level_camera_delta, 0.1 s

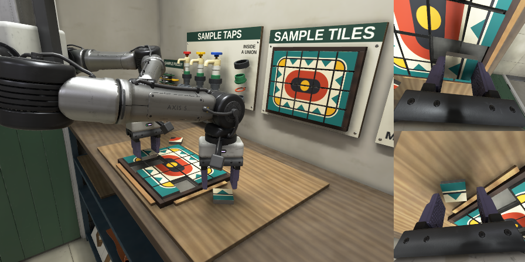R 58 287 486, 2 100 -2, -100 1 -3, 57. L -145 281 645, 0 100 1, -81 0 -59, 47. Base. Camera 352, 1 32 95, 100 -2 0

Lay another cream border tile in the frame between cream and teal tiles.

R512507499502506501500 L486509483500500500491 B500500500
